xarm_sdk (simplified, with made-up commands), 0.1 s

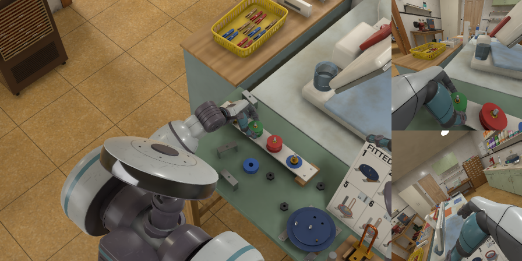R 618 -284 1386, 43 77 -47, 87 -50 -2, 119, tips 21 -14 152, 30 130 154, 6 130 155. L 699 232 859, 26 -47 -84, -85 -52 2, 33, tips 23 -19 153, 22 -90 155, 9 -56 79. Camera -258 -520 2547, 39 44 -81, 68 -73 -6
right.set_servo_cartesian([618.4, -284.2, 1386.1, -177.3, -62.2, 57.7])
right.set_gripper_position(850)
right.move_thumb(21.3, -13.5, 151.9)
right.move_index(30.0, 129.6, 153.6)
right.move_middle(5.7, 130.2, 154.5)
left.set_servo_cartesian([699.0, 232.2, 859.1, 178.5, -32.3, -57.8])
left.set_gripper_position(239)
left.move_thumb(23.3, -19.4, 153.1)
left.move_index(22.0, -90.5, 154.6)
left.move_middle(8.6, -56.1, 78.6)

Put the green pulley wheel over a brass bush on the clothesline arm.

right.set_servo_cartesian([618.4, -284.0, 1386.1, -177.3, -62.2, 57.7])
left.set_servo_cartesian([699.1, 231.8, 859.7, 178.5, -32.3, -56.5])
left.set_gripper_position(335)
left.move_thumb(22.3, -10.2, 153.1)
left.move_index(21.5, -104.3, 154.6)
left.move_middle(8.6, -54.6, 86.2)
